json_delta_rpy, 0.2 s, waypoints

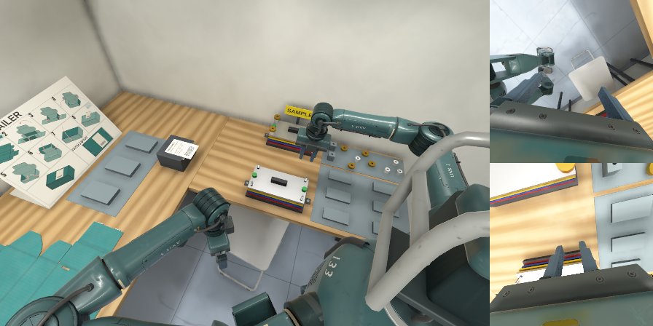R 524 -203 958, 3 0 -100, -65 -76 -2, 30. L 320 221 998, 0 0 -100, 100 -10 0, 110. Base. Camera 67 263 1654, 58 -26 -77, -39 -92 2

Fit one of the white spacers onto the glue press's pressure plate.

{"right": {"position": {"x": -4.9, "y": -54.4, "z": -8.0}, "rotation": {"roll": -0.5, "pitch": 0.5, "yaw": 0.0}}, "base": {"forward": 0.0, "left": 0.1, "turn_left": 0.0}}
